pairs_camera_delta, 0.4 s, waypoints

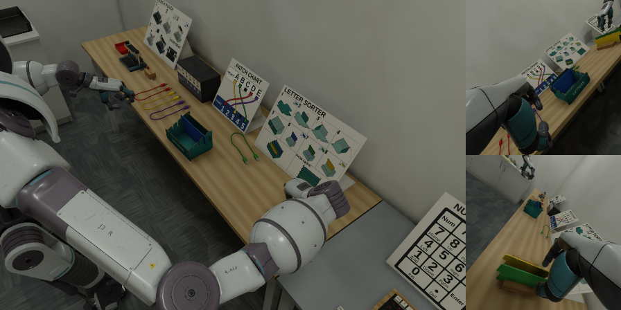R 205 174 1118, 8 60 80, -37 -72 58, 23, tips 21 27 153, 22 88 154, 9 55 93. L -470 -213 1476, 29 62 72, -92 38 5, 16, tips 24 -32 133, 25 -84 135, 9 -54 93. Base. Camera 1052, 0 -71 -70

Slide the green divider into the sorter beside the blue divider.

R: position x=+7 y=+6 z=-5 rotation rx=-0.9 ry=-1.1 rz=-1.3 grip=+1 thumb thumb_x=+0 thumb_y=+0 thumb_z=+0 index index_x=+0 index_y=+0 index_z=+0 middle middle_x=+0 middle_y=+0 middle_z=+0 | L: position x=+0 y=+0 z=+1 rotation rx=-0.4 ry=-0.7 rz=-0.3 grip=+1 thumb thumb_x=+0 thumb_y=+0 thumb_z=+1 index index_x=+0 index_y=+0 index_z=+0 middle middle_x=+0 middle_y=+0 middle_z=+0 | base forward=+1 left=+0 turn_left=+0.0
